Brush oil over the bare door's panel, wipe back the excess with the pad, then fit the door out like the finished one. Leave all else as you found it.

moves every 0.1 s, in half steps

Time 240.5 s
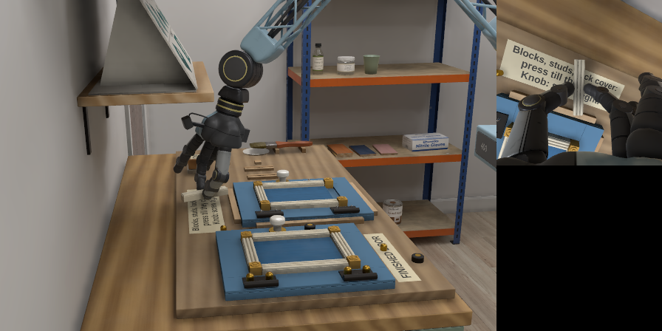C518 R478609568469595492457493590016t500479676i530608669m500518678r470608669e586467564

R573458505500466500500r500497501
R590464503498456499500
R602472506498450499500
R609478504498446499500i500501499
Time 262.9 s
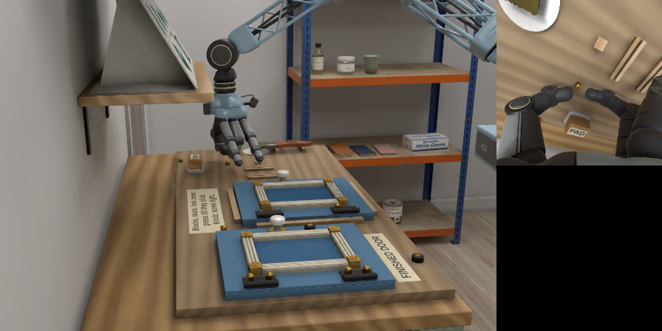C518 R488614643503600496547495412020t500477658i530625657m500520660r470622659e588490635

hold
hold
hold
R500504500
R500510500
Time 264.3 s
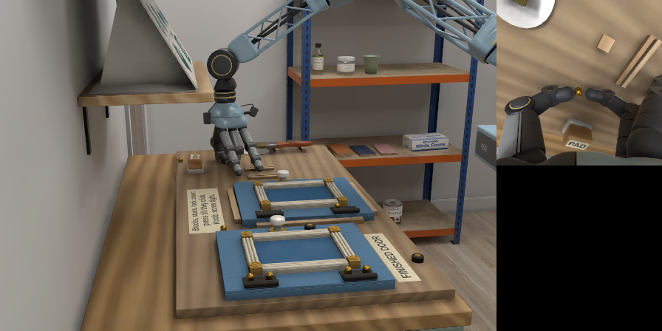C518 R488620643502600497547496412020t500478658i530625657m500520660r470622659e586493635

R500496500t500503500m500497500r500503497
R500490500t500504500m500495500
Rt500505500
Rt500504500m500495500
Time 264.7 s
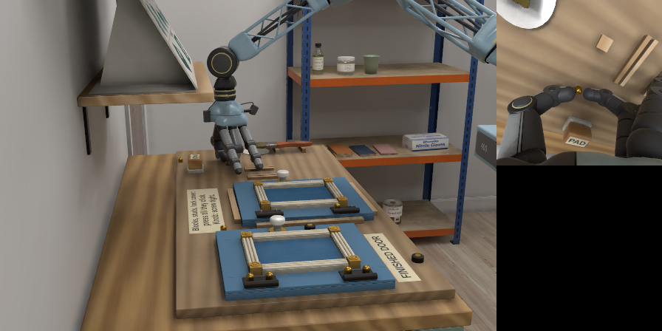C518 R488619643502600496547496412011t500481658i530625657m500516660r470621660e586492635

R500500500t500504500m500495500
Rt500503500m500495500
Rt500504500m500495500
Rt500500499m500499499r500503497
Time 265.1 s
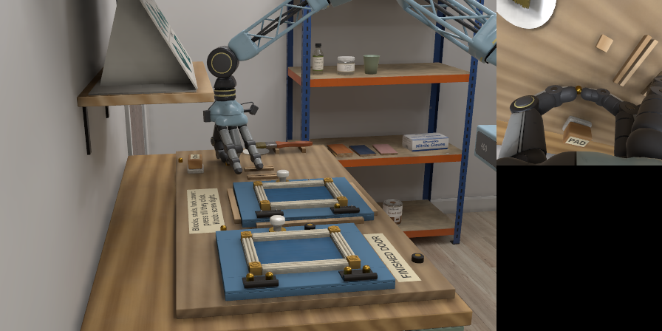C518 R488619643502600496547496412006t500484659i530625657m500513661r470621660e586492635

Ri500497502m500498498r500501499
Ri500496504r500499500
Rt500502499i500496504m500496499r500499501
Ri500494505m500497499
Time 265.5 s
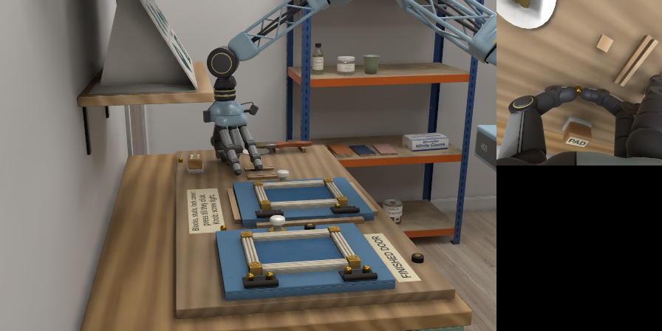C518 R488619643502600496547496412006t500483658i530621660m500512660r470617664e586492635

R500496500i500497503r500501499
R501490496
R506480485
R509470469r500498501
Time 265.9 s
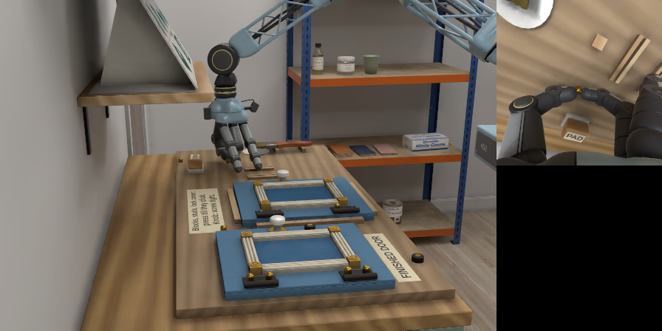C518 R489616641502600496547496412006t500483658i530616664m500512660r470618663e587490635

R515460442500496500500
R519456420500492500500r500496502
R526458401500488500500
R530464390500484500500
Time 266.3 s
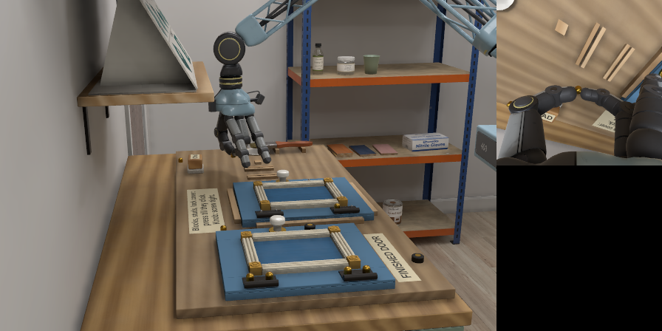C518 R493607623502600497553496415006t500483658i530616664m500512660r470613665e591480627

R534468385501482498500
R535472383501478498500
R533478382498476499500
R534480385498474499500
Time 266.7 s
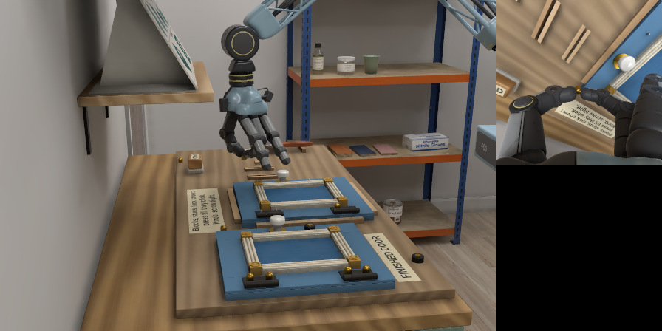C518 R501602597502600498566497425006t500483658i530616664m500512660r470613665e595471617

R535482383499472497500
R534486380499472497500
R532492380498470499500e499486468
R531496381498468499500e495492468
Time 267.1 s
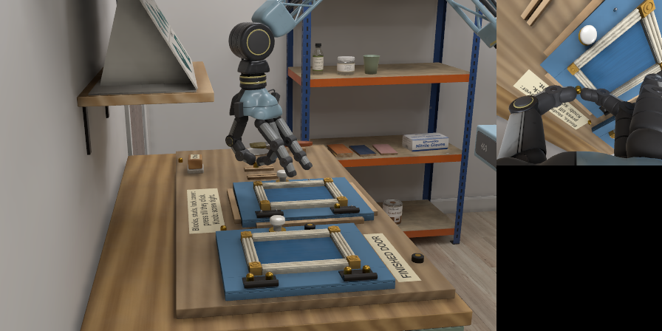C518 R508599571503600498582496442006t500483658i530616664m500512660r470613665e595466608

R527502382500466500500e486500463
R520510384500466500500
R509524395498470499500
R501536411498474499500
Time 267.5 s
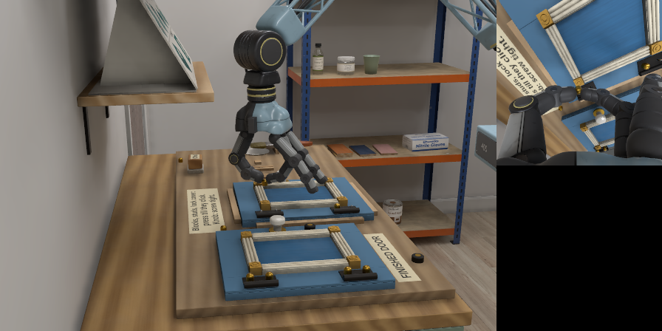C518 R511603547504600499593496463006t500483658i530616664m500512660r470613665e590467600

R492540435498482499500
R489536460500490500500
R491524484499494502500
R498514495
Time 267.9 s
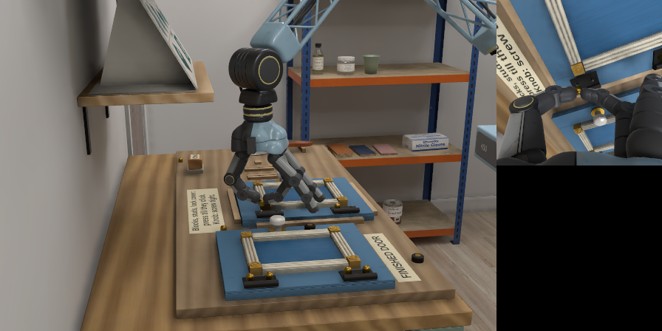C518 R509610539504600499596496471006t500483658i530616664m500512660r470613665e583473595

R500506500
hold
hold
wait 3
R498500499
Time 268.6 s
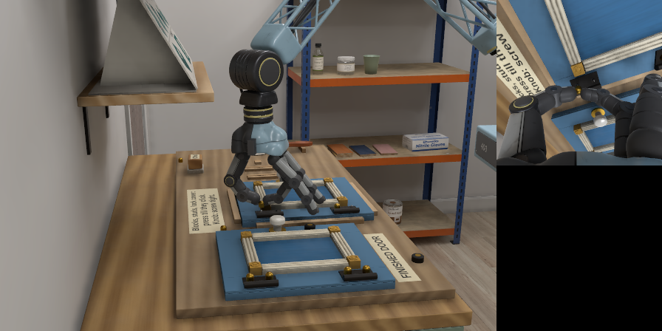C518 R509610539504600499596496471006t500483658i530616664m500512660r470613665e583474595

R498502499
R498506499
R500510500
R500510500
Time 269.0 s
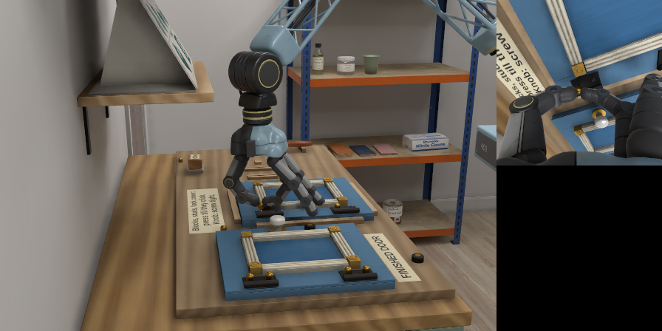C518 R509611539504600499596496471006t500483658i530616664m500512660r470613665e582474595

R500508500
hold
R500502500
hold
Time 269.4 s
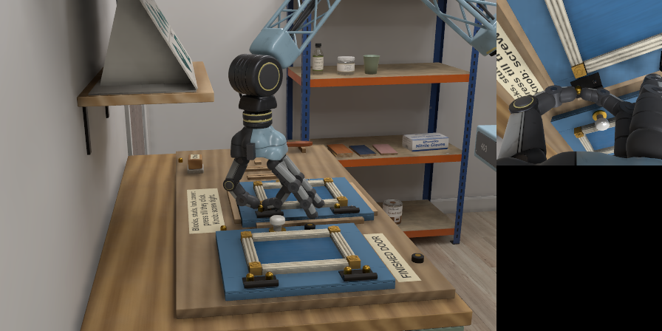C518 R509613539504600499596496471006t500483658i530616664m500512660r470613665e581475595

hold
hold
R500498500i500501499r500500501
Rt500501500m500499500r500500501
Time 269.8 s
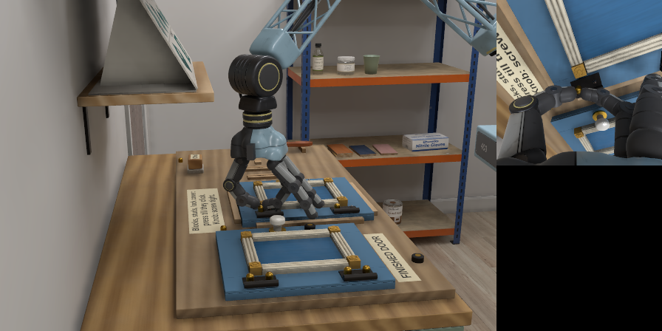C518 R509613539504600499596496471006t500483658i530616665m500512660r470614665e581475595

R500498500t500499500i500501500m500501500r500499500
R502496501r500499500
R502492501t500498500m500502500
R504490501499498497500t500496500i500504497m500505500r500505496
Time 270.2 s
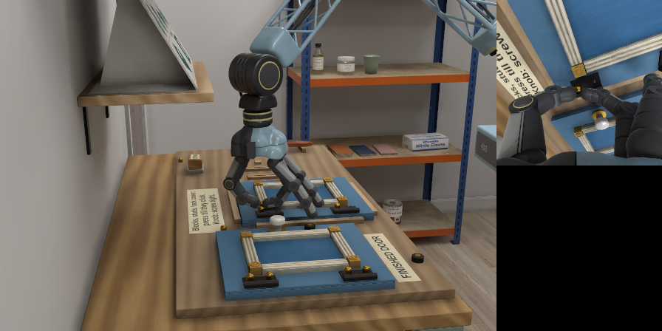C518 R509612539504600499596496471007t500483658i530616664m500513660r470613666e582474595

R511488500498490493500t500494500i500506495m500507500r500508494
R519490501497484486500t500496500i500506495m500506500r500509493
R526494499496478482500i500504496r500507495
R528500500496476482500
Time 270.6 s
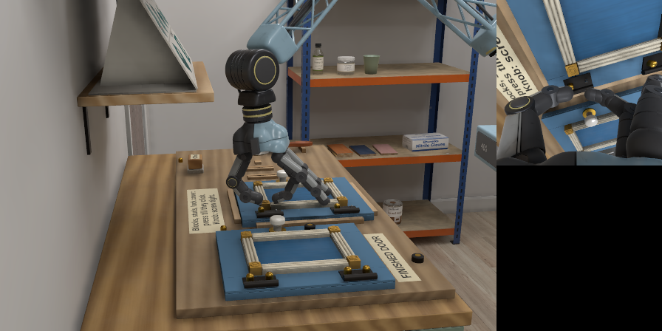C518 R513610539513599498598487482018t500478658i530619662m500519660r470621659e581477599

R520508499499484487500i500505496r500503498
R511514498501492492500
R505518498500496496500
R503520499i500504496
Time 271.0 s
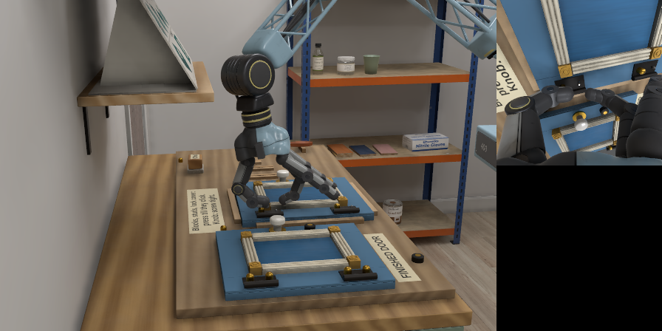C518 R516611539519598498598481491018t500479657i530622660m500520660r470625657e578480600

R502526501
R504532500t500497503i500503497
R506532500i500505496
R506532500t500494507
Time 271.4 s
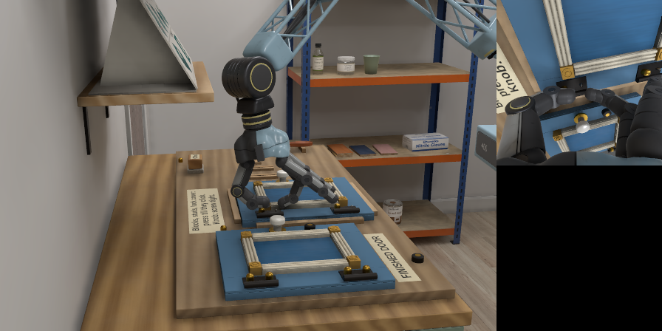C518 R515613539518598498598482490015t500482652i530622659m500520660r470625657e578480600

Rt500493509i500503497
Rt500491510
Rt500490512
Rt500489513
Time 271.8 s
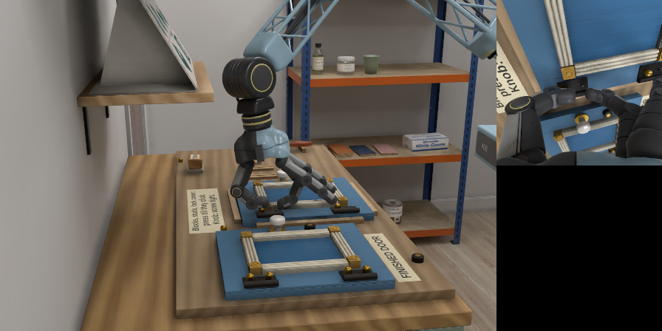C518 R515613539517599498598483490015t500482652i530625657m500520660r470625657e578480600

Rt500488513
R509524499t500487513
R509518499t500486513
R510504502t500485513
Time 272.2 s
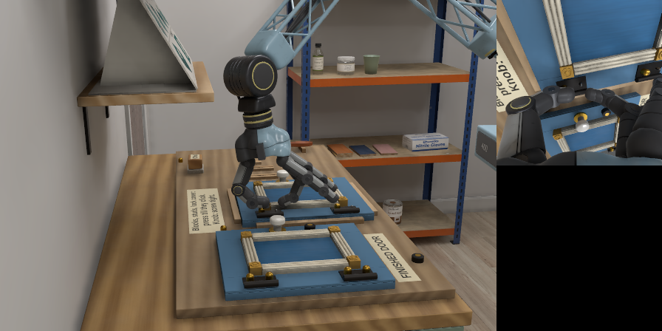C518 R515612539517599498598483490017t500480656i530625656m500520660r470625657e579479600

R510488508500504494500
R508474524504514495500t500487508
R505462549505526498500t500491504
R504462576506540502500t500503496
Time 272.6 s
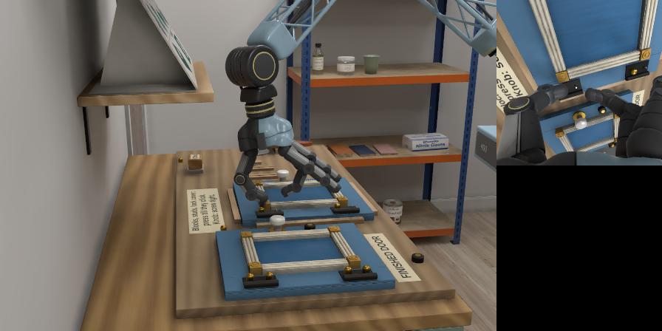C518 R517606544518598499596482480030t500467667i530625656m500520660r470625657e584475601

R501470596507552505500t500509492
R490484609508560503500t500510492
R479494616508566503500
R472500617507568505500
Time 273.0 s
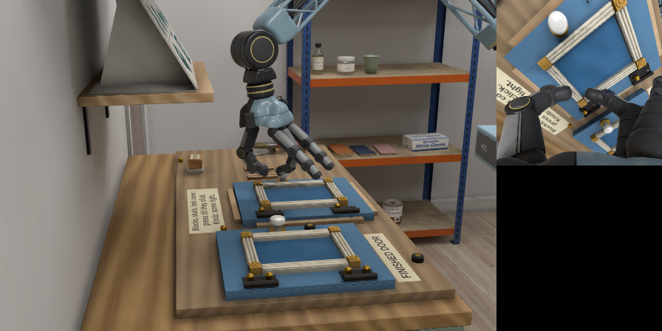C518 R515602567514599496579487440021t500476659i530625656m500520660r470625657e593467607

R467498618507566505500
R462500616507566505500
R460506615507566505500
R457506612504564506500
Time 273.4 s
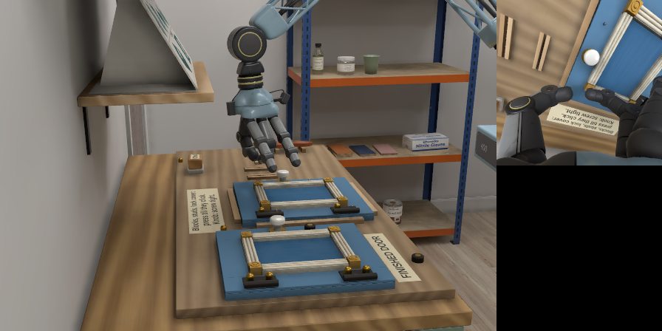C518 R507602592508600495539493408020t500477658i530625656m500520660r470625657e595467611

R454506609504564506500
R449508609502564505500
R445510608502564505500
R442510606500562504500
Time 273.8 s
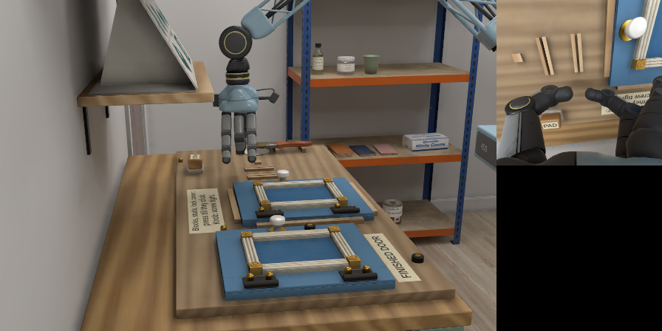C518 R496604616502600494491495401020t500477658i530625656m500520660r470625657e592473616

R437510601500560504500
R431514596500558504500
R424516589499554504500
R416518582499550504500
